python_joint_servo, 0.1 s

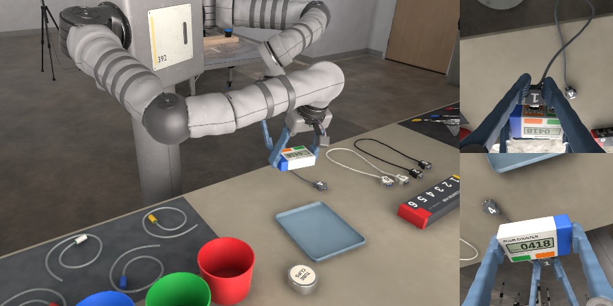R joints 71 19 -72 82 -129 119 58, 513 -19 117, -27 21 -94, -61 -79 0, 103. L joints 89 27 -98 117 -130 94 -159, 437 29 113, 12 -8 -99, 68 73 3, 18. Camera 826 -817 596, -47 74 -49, 84 54 0
right.servo_j([1.245, 0.339, -1.252, 1.427, -2.259, 2.070, 1.016])
right.gripper.move(0.103)
left.servo_j([1.549, 0.469, -1.714, 2.049, -2.276, 1.634, -2.779])
left.gripper.move(0.018)

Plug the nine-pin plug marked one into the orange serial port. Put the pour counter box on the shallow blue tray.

right.gripper.move(0.093)
left.servo_j([1.549, 0.467, -1.711, 2.045, -2.276, 1.631, -2.780])
left.gripper.move(0.000)
